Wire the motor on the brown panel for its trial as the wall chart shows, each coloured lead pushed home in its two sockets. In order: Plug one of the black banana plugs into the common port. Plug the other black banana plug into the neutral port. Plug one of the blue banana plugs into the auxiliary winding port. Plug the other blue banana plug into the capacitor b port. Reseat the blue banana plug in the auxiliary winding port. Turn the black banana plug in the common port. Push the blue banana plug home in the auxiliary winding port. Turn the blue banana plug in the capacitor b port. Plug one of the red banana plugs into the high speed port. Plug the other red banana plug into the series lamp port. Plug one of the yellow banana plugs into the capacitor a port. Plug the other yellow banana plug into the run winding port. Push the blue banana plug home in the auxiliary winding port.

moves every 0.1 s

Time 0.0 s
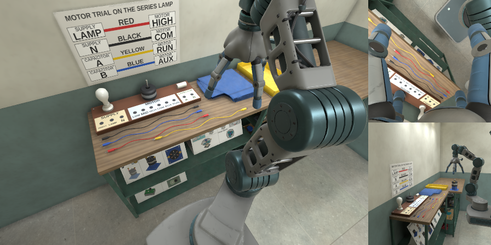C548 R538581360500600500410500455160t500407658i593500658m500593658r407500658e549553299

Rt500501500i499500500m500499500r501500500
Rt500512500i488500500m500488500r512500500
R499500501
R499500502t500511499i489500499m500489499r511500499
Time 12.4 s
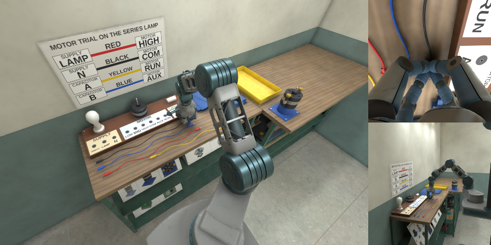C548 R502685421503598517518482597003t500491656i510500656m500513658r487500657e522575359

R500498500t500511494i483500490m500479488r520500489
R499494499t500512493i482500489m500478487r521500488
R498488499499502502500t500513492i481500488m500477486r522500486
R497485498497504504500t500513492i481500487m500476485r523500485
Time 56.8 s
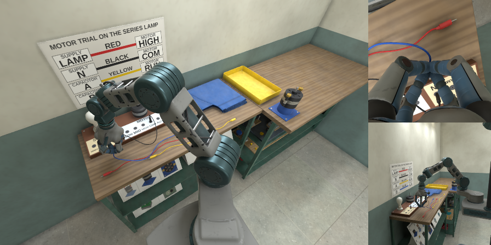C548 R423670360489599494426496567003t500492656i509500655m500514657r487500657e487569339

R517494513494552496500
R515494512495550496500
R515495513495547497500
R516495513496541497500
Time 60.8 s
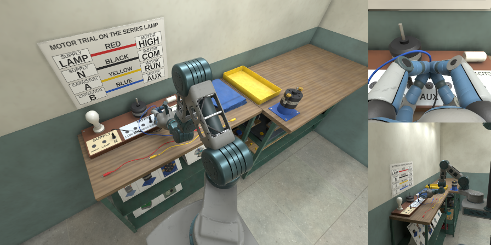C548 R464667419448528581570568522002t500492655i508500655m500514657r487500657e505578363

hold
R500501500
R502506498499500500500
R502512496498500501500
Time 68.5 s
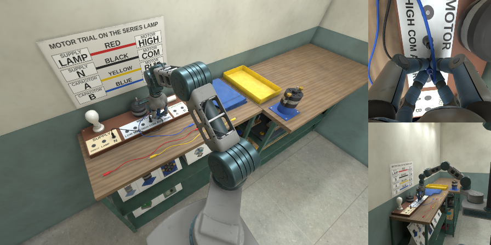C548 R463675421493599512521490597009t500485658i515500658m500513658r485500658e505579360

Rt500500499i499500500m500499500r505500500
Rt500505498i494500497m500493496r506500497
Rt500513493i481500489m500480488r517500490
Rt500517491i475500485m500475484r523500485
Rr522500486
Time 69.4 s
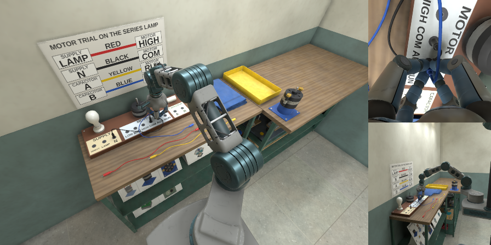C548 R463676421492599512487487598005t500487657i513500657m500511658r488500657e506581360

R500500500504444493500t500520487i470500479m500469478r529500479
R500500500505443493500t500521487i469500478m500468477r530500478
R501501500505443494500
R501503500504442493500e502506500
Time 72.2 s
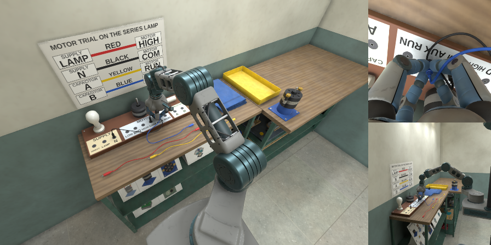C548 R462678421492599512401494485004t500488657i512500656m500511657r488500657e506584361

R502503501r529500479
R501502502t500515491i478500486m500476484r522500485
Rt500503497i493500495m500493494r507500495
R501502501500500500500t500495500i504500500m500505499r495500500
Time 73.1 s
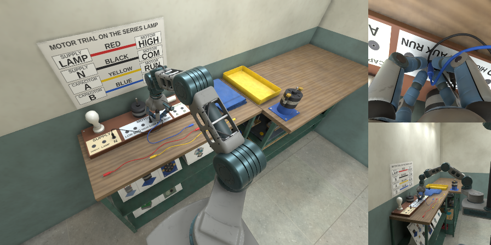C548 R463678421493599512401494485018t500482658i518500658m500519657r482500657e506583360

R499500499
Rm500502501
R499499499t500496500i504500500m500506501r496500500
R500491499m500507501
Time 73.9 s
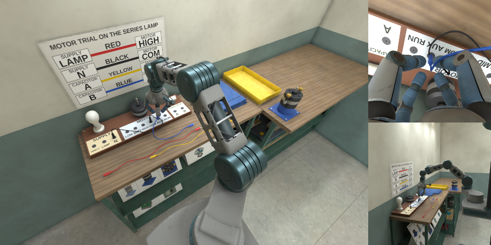C548 R465664419492599512401494488028t500478658i522500657m500525658r478500657e510577357

R522458495498514502500e522482486
R532462495498524503500e526483486
R538468495497533503500e527483485
R543476496497539503500m500499500e527485486
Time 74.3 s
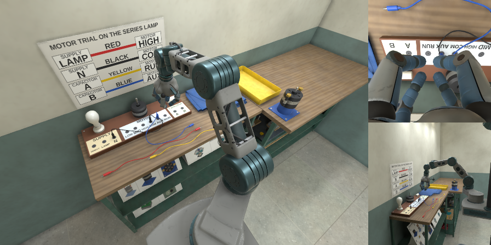C548 R479649417493599512404490526026t500478658i522500657m500523657r478500657e520569350

R547483497497543503500
R550491498497545502500
R550498498497546501500
R548507499498546500500
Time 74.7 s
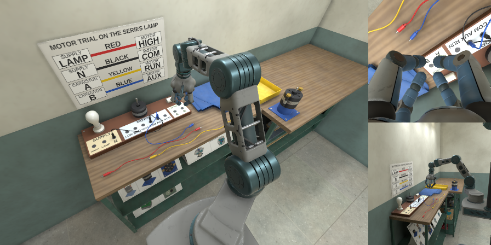C548 R500646416498599512441489580025t500478658i522500657m500522657r478500657e530564345

R545515499499545500500
R535524499499543499500
R524528500499542498500
R512527500499538497500e493511512
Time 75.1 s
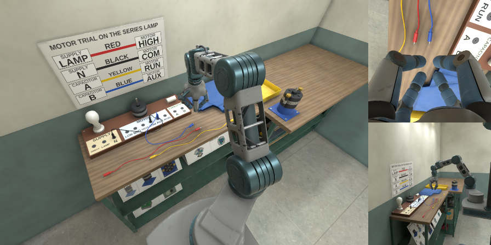C548 R514656416506599509500491600025t500478658i522500657m500522657r478500657e533565346

R505521500499533497500
R502512500499520498500
R500504500500507499500
hold
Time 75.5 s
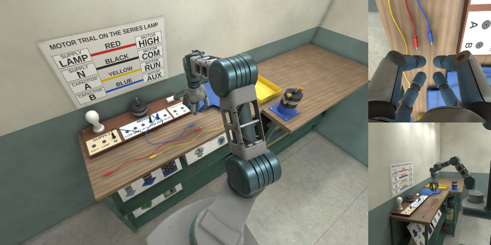C548 R515660416511599506524492597025t500478658i522500657m500522657r478500657e531568350

hold
R496508499500497500500
R493517497500494500500
R491524495500492500500
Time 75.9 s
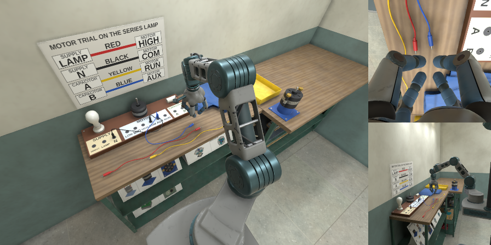C548 R513665415510599507518491598025t500478658i522500657m500522657r478500657e530569350

R491527494500492500500
R491528494500492500500
R490528494500493500500
R491526495501494501500
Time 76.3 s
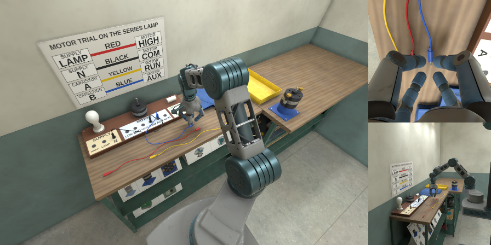C548 R509677413510599507508492599025t500478658i522500657m500522657r478500657e527572353

R494523496501495501500
R497518498500497500500
R499514499
R500509500
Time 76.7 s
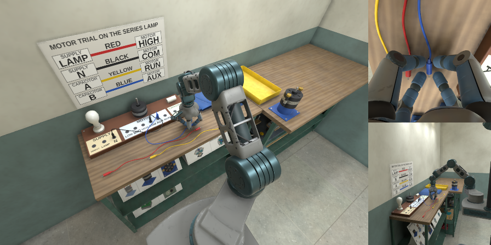C548 R508684412509599508504492600025t500478658i522500657m500522657r478500657e525575355

R501506500
hold
R499501500
hold
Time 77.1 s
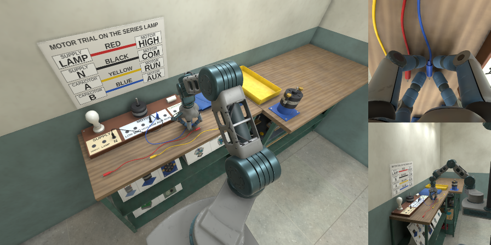C548 R508685412509599508504491600025t500478658i522500657m500522657r478500657e525575356

hold
Rt500506500i496500500m500495500r504500500
hold
Rt500506500i496500500m500495500r504500500
Rt500506499i496500500m500495500r504500500
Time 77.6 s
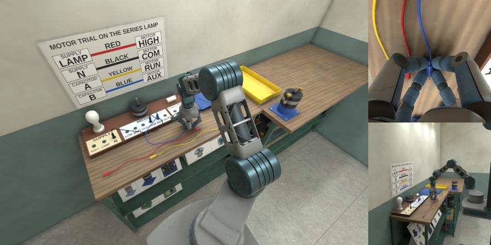C548 R508685412509599508504491600015t500484658i518500657m500518657r481500657e525575356

Rt500506500i496500500m500495500r504500500
Rt500505500i496500500m500495500r504500500
Rt500499500i495500500m500500499r505500500
Rt500499499i495500500m500500499r505500500
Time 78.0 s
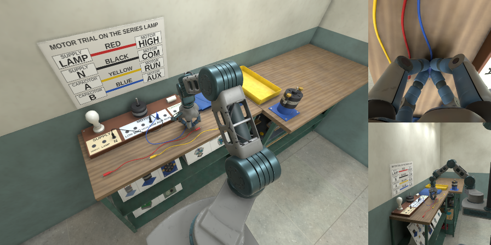C548 R507685412509599508504491600009t500487658i514500657m500515658r486500657e525575356

Ri501500500r505500500
Rt500505498i496500498m500494498r503500498
Rt500508497i492500495m500491496r507500495
Ri492500496
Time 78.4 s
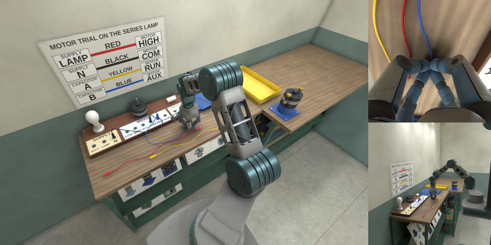C548 R508685412509599508504491600006t500489657i513500657m500514657r487500657e525575355

R501501500
R501502500i493500497m500491496r508500496
Rt500506497i492500496m500489495r509500495
Ri491500495m500488494r510500494
Rt500507496i490500494m500487493r512500493
Rt500508496i489500494m500486493r513500493
Rt500509495i488500493m500485492r514500492
hold
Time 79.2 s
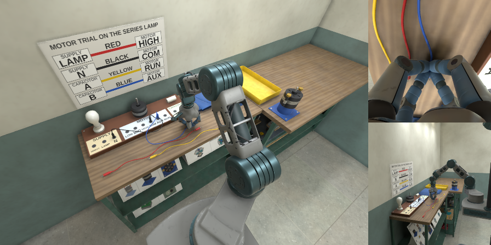C548 R508685412509599509504491600005t500490656i510500656m500514657r487500657e525575356

hold
R500499500t500511494i485500491m500481489r517500490
R500495500i484500491m500480489r518500490
R499491501499502502500t500512494i483500490m500479488r520500489
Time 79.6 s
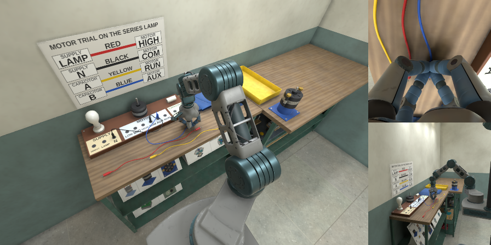C548 R508685412509599508504491600003t500491656i509500655m500514657r487500657e525575355

R500488501497505504500t500512493i483500489m500478487r521500487
R501486501495509506500t500512493i482500489m500477486r522500487e513500501
R501486501494511507500t500513492i481500488m500476485r523500486
R502486502494513509500t500514492i480500487m500475484r524500485
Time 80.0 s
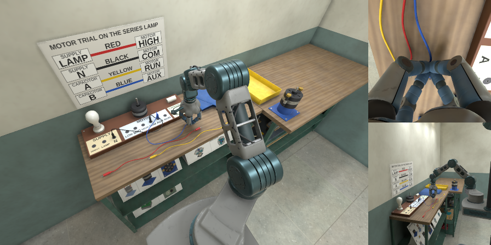C548 R507679412502600502516498599003t500492656i509500655m500514657r487500657e529574355

R502486503494515510500
R503485503494515511500
R503485502494515512500
R502486504495515512500
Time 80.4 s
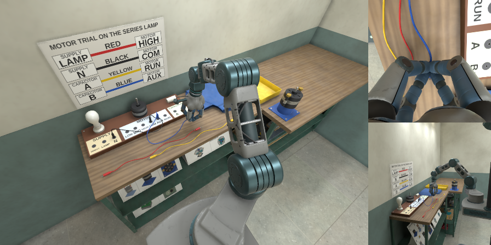C548 R508673413487599495536510593003t500492656i509500655m500514657r487500657e537574357

R502487505496515512500
R502487505497515513500
R502487506497516513500
R501488508498516513500
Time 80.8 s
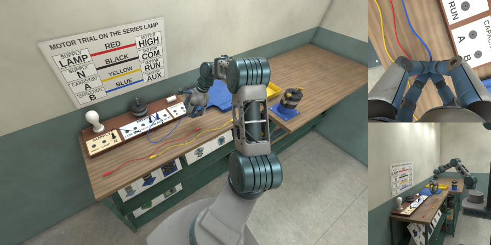C548 R508667415469595495553522582003t500492656i509500655m500514657r487500657e544573358

R500490509499515513500
R500492510500515514500
R499493511500515514500
R498495512501515513500
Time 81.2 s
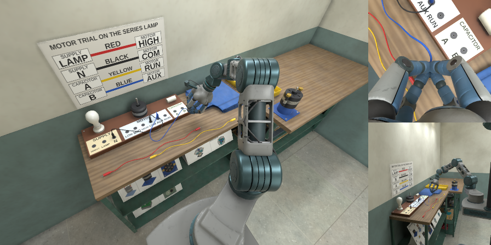C548 R507663420451587503565534568002t500492656i509500655m500514657r487500657e550574359

R497496512502515513500
R497498512502515513500
R496500512503515512500
R495501512504515512500
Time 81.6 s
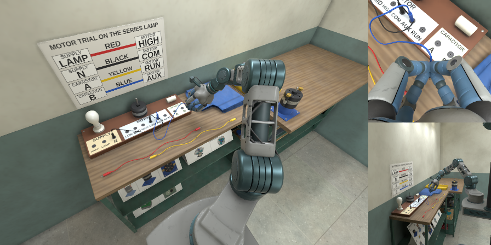C548 R505662425438577517571545554002t500492656i509500655m500514657r487500657e554574358

R495501512505515512500
R495502512505516512500
R494504512506516511500e504505497
R493504511507515511500e502505499
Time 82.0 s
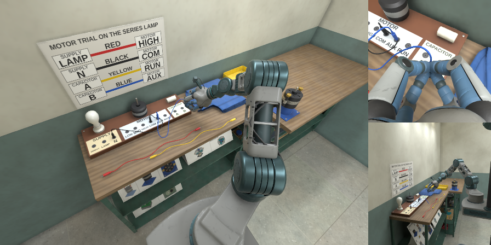C548 R503663431432564537573554541002t500492656i509500655m500514657r487500657e556575357

R494504510507515510500e498505502
R493506511508515510500
R492507510508515510500
R494506509509515509500
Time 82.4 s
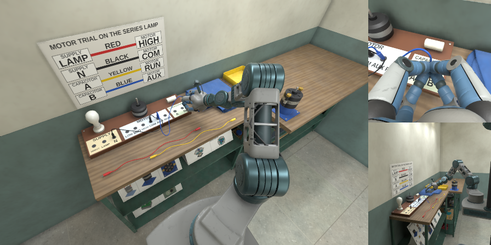C548 R500664436434548557572562531002t500492656i509500655m500514657r488500657e555578360

R494506508509515508500
R494507506509514507500
R495506504508513506500
R496505503507511505500
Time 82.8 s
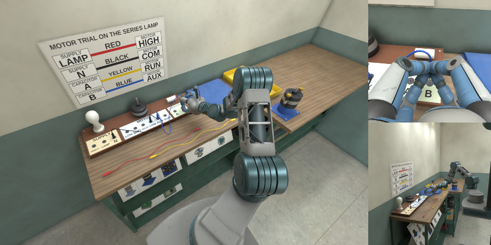C548 R498666440443534575571566524002t500492656i508500655m500513657r487500657e550583364

R497504502506508503500
R499503501
R499501500501502501500t500511493i483500489m500478486r521500487
Rt500509495i487500492m500482490r517500490
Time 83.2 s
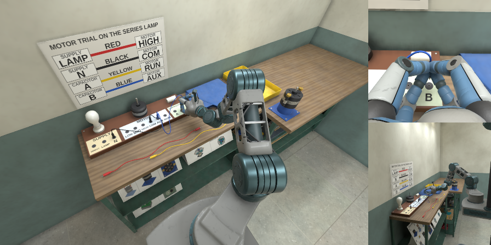C548 R498667440448528581570568522002t500492656i508500655m500514657r487500657e547586366

hold
R500501500
R501506497
R502512495
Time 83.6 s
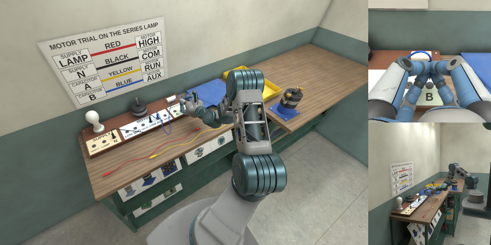C548 R498668440448528581570568522002t500492656i509500655m500514657r487500657e547587366

R501513497
R501510499
hold
R500501500
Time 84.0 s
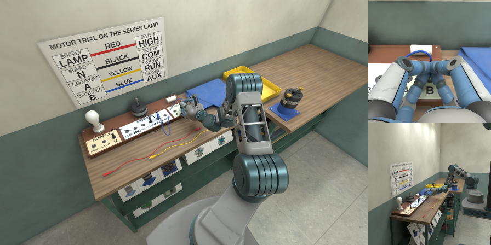C548 R498672439448528581570568522002t500492656i509500655m500514657r487500657e547591368

hold
hold
R499501500
R499503501
R499503502
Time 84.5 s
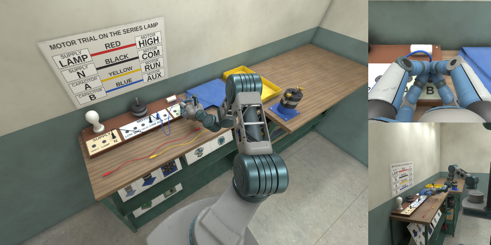C548 R498673439448528581570568522002t500492656i509500655m500514657r487500657e547592368

R499503502
R500503500
R501504500
hold
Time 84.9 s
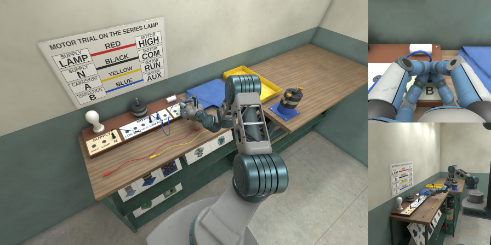C548 R498674440448527581570568522002t500492656i509500655m500514657r487500657e547593369

Rt500511494i484500490m500479487r520500488
Rt500512492i482500488m500477485r522500486
Rt500514491i480500486m500474483r525500484
hold
R500503499t500514492
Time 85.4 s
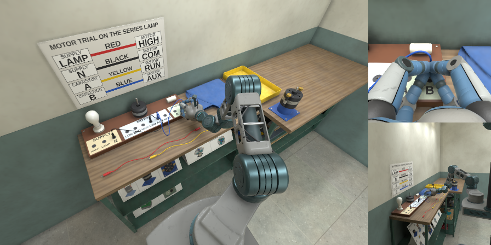C548 R498674440448527581570568522002t500492656i508500655m500513657r487500657e547593369

R501505500
R501506500
R501506499
R501505499
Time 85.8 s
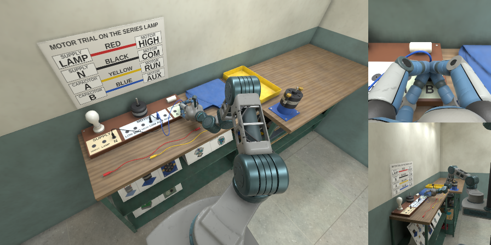C548 R498675440448527581570568522002t500492656i508500655m500513657r487500657e547595369

hold
hold
hold
R501502500
R501501500t500513492i480500487m500475484
